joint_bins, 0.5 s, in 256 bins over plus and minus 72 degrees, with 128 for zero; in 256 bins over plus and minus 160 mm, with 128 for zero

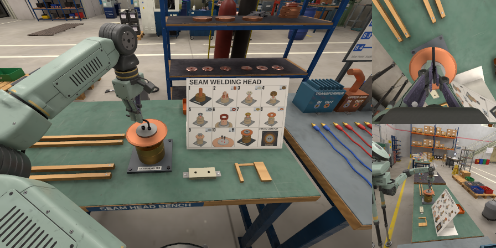R joints -66 107 72 94 71 106 84, 697 137 197, 0 0 -100, 89 -46 0, 5. Torso joints 618. Base. Head -4 40. Camera 240 -5 538, 76 -5 -64, -6 -100 0

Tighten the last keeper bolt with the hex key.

129 130 131 126 126 126 138 0 128 128 128 128 128 128
